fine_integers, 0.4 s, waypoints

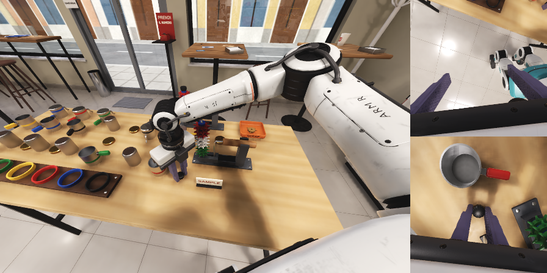R 440 -29 865, 0 0 -100, 47 -88 0, 26. L 255 360 1240, 0 0 -100, 0 -100 0, 128. Base. Head -19 42. Camera 149 -27 1309, 70 -24 -67, -32 -95 0
44031,-2903,86516,30483,7592,-29,2632,25460,35973,124033,31414,12,12,12800,0,0,0,-3277,7404

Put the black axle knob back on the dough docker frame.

44364,-3465,101304,29844,9816,-116,0,25461,35972,124033,31413,12,12,12800,-3,0,0,-3267,7401
